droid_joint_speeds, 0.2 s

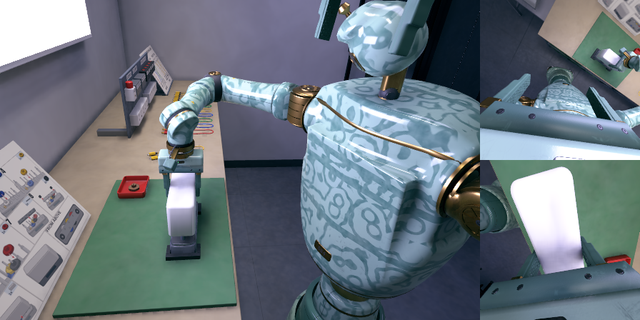R joints 98 63 -92 120 -125 108 132, 418 -283 152, 1 -1 -100, 94 -34 1, 68. L joints 170 22 -102 81 -91 145 -173, 299 107 594, 17 0 -99, 0 -100 0, 110. Torso joints 328. Base. Camera 594 389 631, -40 -78 -48, -90 44 4

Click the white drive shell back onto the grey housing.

[-0.12, -0.05, -0.18, -0.07, -0.04, -0.30, 0.14, 0.50, -0.03, 0.01, 0.01, 0.02, 0.00, -0.03, 0.03, 0.00, 0.006, 0.000, 0.000, 0.00]
